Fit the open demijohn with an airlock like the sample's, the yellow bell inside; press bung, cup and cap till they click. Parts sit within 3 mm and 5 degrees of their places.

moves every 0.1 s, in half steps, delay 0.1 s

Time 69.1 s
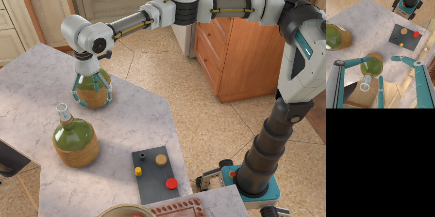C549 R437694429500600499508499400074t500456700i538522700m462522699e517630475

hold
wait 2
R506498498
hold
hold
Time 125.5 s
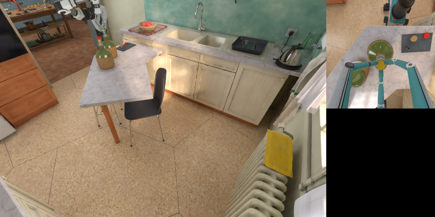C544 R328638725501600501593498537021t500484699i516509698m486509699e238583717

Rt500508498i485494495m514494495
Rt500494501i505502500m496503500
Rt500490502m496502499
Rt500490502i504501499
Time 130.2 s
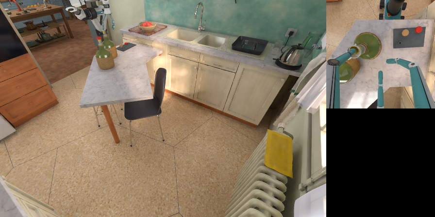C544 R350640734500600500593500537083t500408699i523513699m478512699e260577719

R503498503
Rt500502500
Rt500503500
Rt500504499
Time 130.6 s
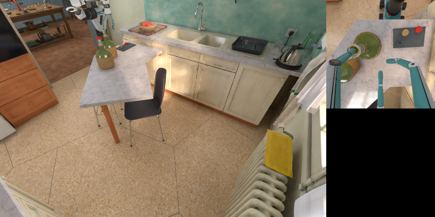C544 R350640734500600500593500537083t500407700i523513699m478512699e260577719

hold
hold
Rt500499500
Rt500496501
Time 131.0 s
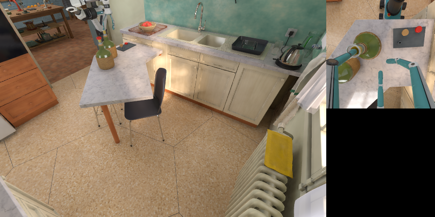C544 R350640734500600500593500537081t500411699i523513699m478512699e260577719

Rt500499502
Rt500500502
Rt500500501
hold
R500498503t500500499
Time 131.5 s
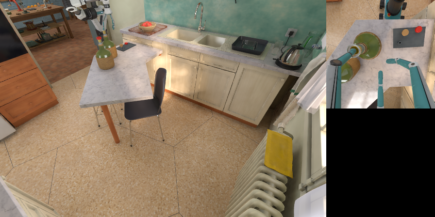C544 R350640734500600500593500537083t500407701i523513699m478512699e260577719

Rt500501498
R500494503t500500497
R500492503t500502497
R500484503t500501500
R499474504t500500501
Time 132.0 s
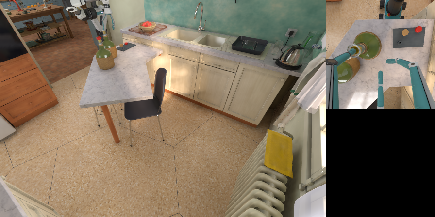C544 R350640734500600501593500537082t500409698i523513699m478512699e260577719

R500472506t500499502
R500478506
R500488503
hold
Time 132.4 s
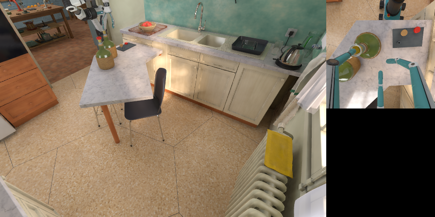C544 R350636734500600501593500537083t500408699i523513699m478512699e260576720

hold
hold
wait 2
R501488514t500506500i511506500m487508500
R504482528t500512500
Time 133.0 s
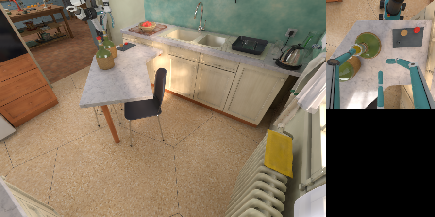C544 R350636734500600501593500537083t500409699i523513699m478512699e260576720

R509494559t500512500m490506500
R514518590t500512500i503502500e528488511
R516544611t500512500e533492511
R517562619t500512500e542496510
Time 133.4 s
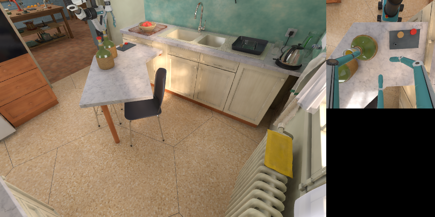C544 R352636744500600500593500537089t500425699i534519699m466519699e263574721

R517574622t500512500e550502510
R515580621t500512500e556504512
R517584619t500512500
R515586618t500512500
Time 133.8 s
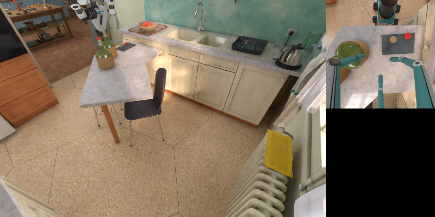C544 R355649764500600500593500537078t500441699i534519699m466519699e271573724

R515588615t500512500
R515588615t500512500e579516525
R515590612t500504499i495497499m506497499e585516533
R515592612500500500500t500516497i477487495m523487495
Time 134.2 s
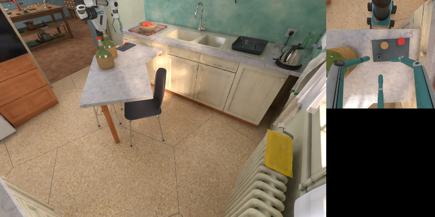C544 R358664783500600500593500537068t500457699i534519699m466519699e285574728

R513594611t500503500i501501500m499501500
R515596610i508505502
R515598607m486508503
R513598603e591544554
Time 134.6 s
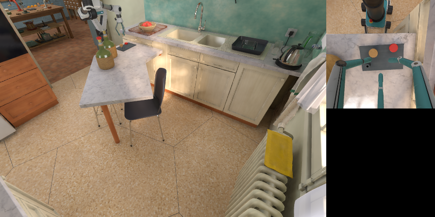C544 R360681801499600499593501537062t500461699i532519699m469518699e301578736

R511598593e584544556
R510592582
R508578560
R505558539
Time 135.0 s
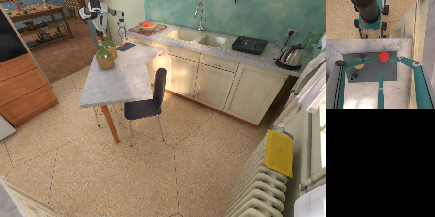C544 R362697816499600499593501537066t500461699i534520700m466520700e317585746

R502534518
hold
hold
hold
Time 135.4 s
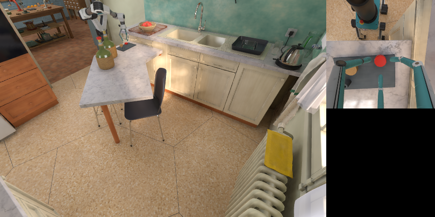C544 R363703820500600500593500537066t500461699i534520700m466520700e322590749

hold
R500498503
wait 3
R500512503
R500526503
R499540501
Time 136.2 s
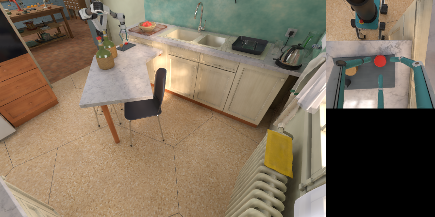C544 R363704820500600500593500537066t500461699i534520700m466520700e322590749

R499546501
R500546503
R500540503
R500526503
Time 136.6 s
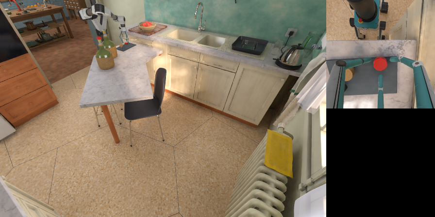C544 R363712820500600500593500537066t500461699i534520700m466520700e324595749

R499512501
hold
hold
hold
Rt500502500i497498500m503498500
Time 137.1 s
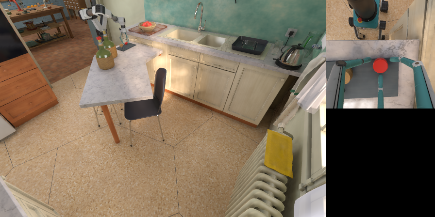C544 R363715820500600500593500537066t500461699i534520700m466520700e325597749

Rt500508500i493495500m507495500
Rt500512500i489494500m511494500
Rt500512500i490494500m510494500
Rt500505499i492496498m508496498
Rt500519494i473484490m527484490
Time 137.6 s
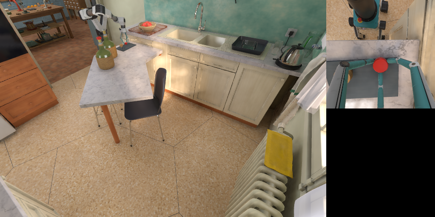C544 R363715820500600500593500537046t500471700i525515700m475515700e325597749

Rt500535487i455474478m545474478
Rt500542482i448470471m552470471
Rt500541483
Rt500539484m550467471
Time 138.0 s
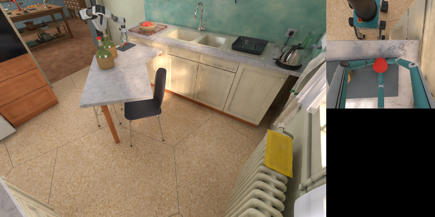C544 R363715820500600500593500537041t500474698i523514699m477515699e325597749

R500496503t500538485
R500480503e496484502
R500458503e489470498
R498430496
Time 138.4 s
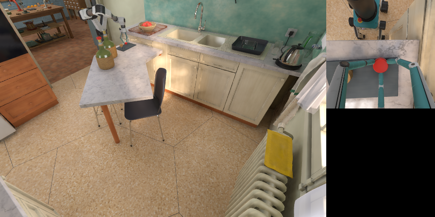C544 R363714820500600500593500537041t500474697i523514699m477515699e324597749

R494410486
R487392464
R478380443e421430451
R471376421
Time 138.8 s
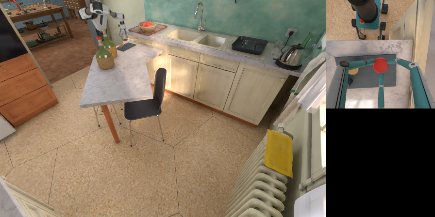C544 R362700817500600500593500537041t500474697i522514699m477515699e319588746

R465378410m550466471
R462384402
R460390395
R458396390e375470442
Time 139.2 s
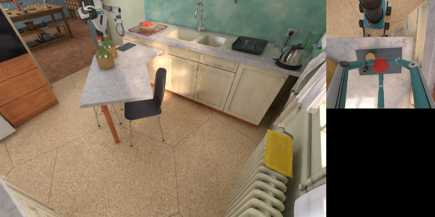C544 R357680802501600500593499537041t500474697i522514699m477515699e301578736

R458400388e375476450
R458404385e376484456
R458406382e382494461
R455410379e382498467
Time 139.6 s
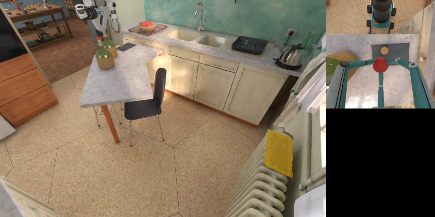C544 R349663783501600500593499537041t500474697i522514699m477515699e279573726

R455412379
R455416377
R453420375i451469472m550465470
R453424372e411518485
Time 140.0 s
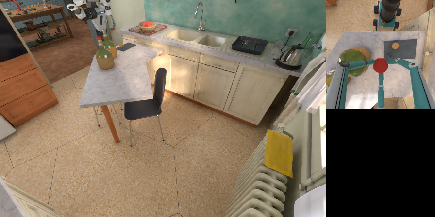C544 R342648762500600501593499537041t500474697i522514699m477515699e260573721

R452428371e421518489
R453438375e430518491
R455450382e440520492
R463474406
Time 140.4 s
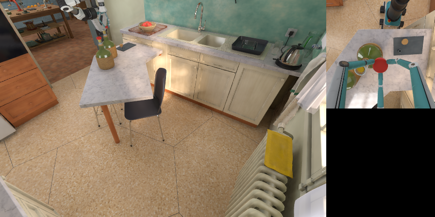C544 R334636739500600501593499537041t500473697i522514698m476513699e245576719

R475494432
R487504464
hold
hold
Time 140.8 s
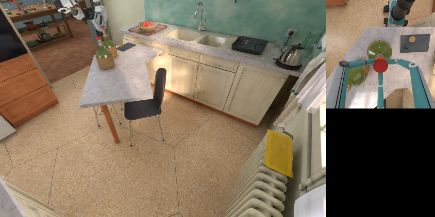C544 R329634726500600501593500537041t500473697i522514698m476513699e240580718

hold
Ri452469473m551467470
hold
hold
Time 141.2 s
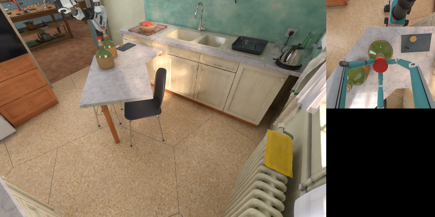C544 R328634725500600500593500537041t500473697i522514698m476513699e239580718

hold
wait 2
R502506504
R502516504
R502526504
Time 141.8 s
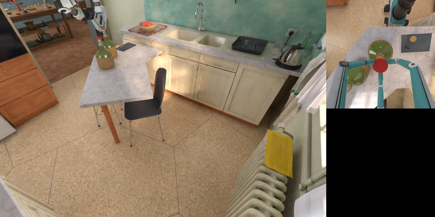C544 R329634725500600500593500537041t500473697i522514698m476514699e240580718

R500530503
R499532504t500539486i452468473
R499532504
R500530503
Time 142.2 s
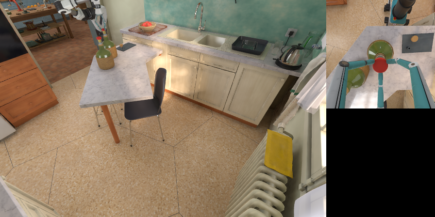C544 R329640725500600500593500537041t500473697i522513698m476514699e239582717

R500532503
R500530503
Rt500541484i452472474m550469472
Ri455475476m540461475
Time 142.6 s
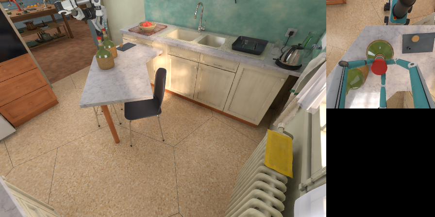C544 R329643726500600500593500537034t500473698i518508697m488519696e239584716

R498506496t500540484i457482478m528461480
Rm527459480
Rt500538485m527457480
Ri457482478m526456479
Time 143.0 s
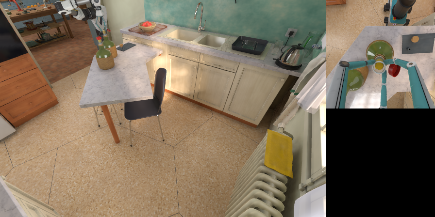C544 R329643727500600500593500537030t500475697i517506696m491519695e239584716

R501506490t500524492i473489489m521475488
R501502490500500500500t500504499i495498499m503495499
R501500490t500499500i500500501m499500500
R501500490t500499500i499500500m498500500
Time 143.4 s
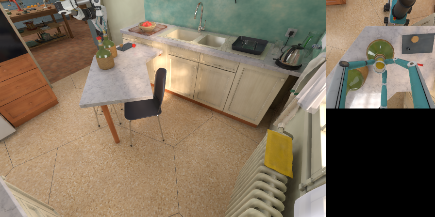C544 R329643727500600501593500537033t500474697i520507697m492520695e239584716

Rt500499500i497500499m496500500
Rt500497500i490499498m497502500
Rt500491501i495504499m487503502
Rt500488502i498507500m482502503
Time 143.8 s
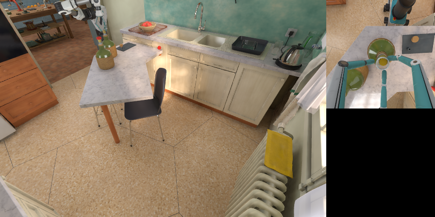C544 R328643726500600501593500538046t500471697i534511698m488520695e239585716

R501494499t500491502i498508500m483500503
R501478501i498507500m489499502e499490504
R499462504i498505501e499484507
R500454506m497499501e500480508
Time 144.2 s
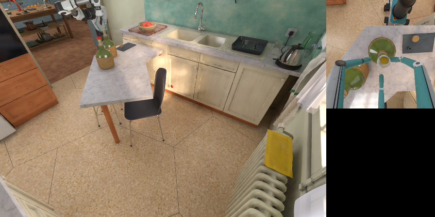C544 R329642725500600501593500537065t500461699i533521699m469520699e239584716

R500460506i501499501
Rt500500501i502497500
Rm499500500
R500494503
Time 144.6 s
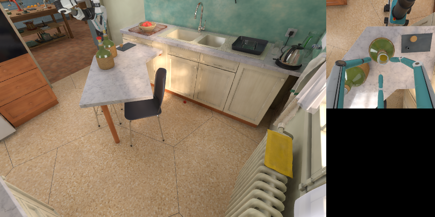C544 R329636725500600500593500537066t500461699i534520700m466520699e239581717

hold
hold
hold
hold
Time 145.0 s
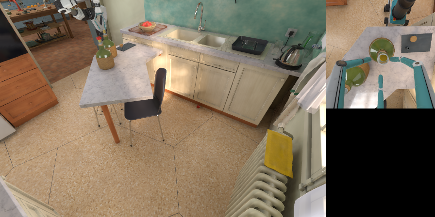C544 R329636725500600500593500537066t500461700i534520700m466520699e239581717

hold
hold
hold
hold
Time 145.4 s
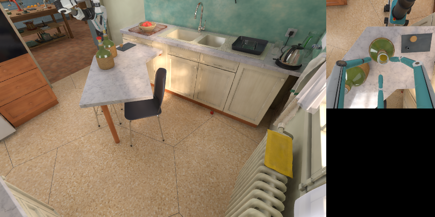C544 R329636725500600500593500537066t500461700i534520700m466520699e239581717

hold
hold
hold
hold
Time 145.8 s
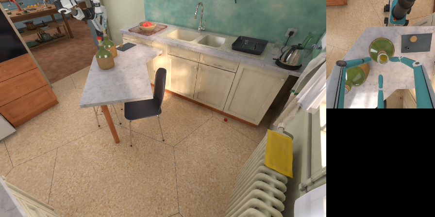C544 R329636725500600500593500537066t500461700i534520700m466520699e239581717

hold
hold
hold
hold
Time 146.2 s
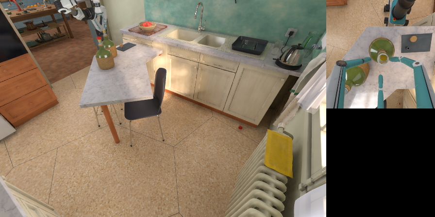C544 R329636725500600500593500537066t500461700i534520700m466520699e239581717

hold
hold
hold
hold
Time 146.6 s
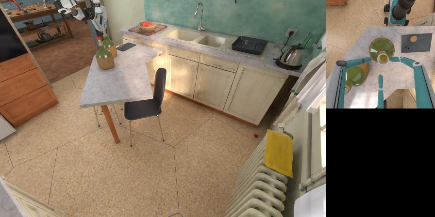C544 R329636725500600500593500537066t500461700i534520700m466520699e239581717

hold
hold
hold
hold
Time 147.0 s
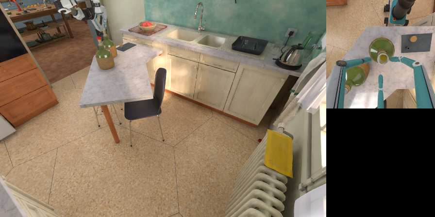C544 R329636725500600500593500537066t500461700i534520700m466520699e239581717

hold
hold
hold
R499482504
R500464506
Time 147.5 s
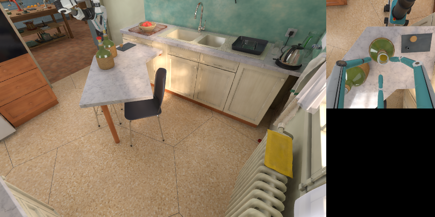C544 R329636725500600500593500537066t500461700i534520700m466520699e239581717

R509446511
R520442520499504499500
R546446541498510496500
R571452561498518493500e552458520
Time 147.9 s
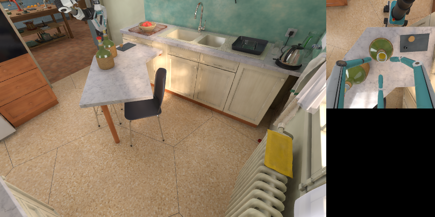C544 R330629726500600500593500537066t500461700i534520700m466520699e241578719

R591458578498522487500e565452526
R601462588498528485500e567452530
R604466590499530483500e570456533
R604468590499532483500e573458536
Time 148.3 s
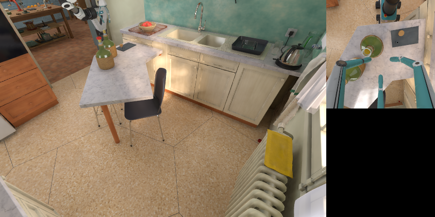C544 R344622737506600499597495526066t500461700i534520700m466520699e252569723

R604470590500532482500e573460538
R606472592500532482500e572462543
R606476592502532483500e576466547
R604478590502530483500e576470549
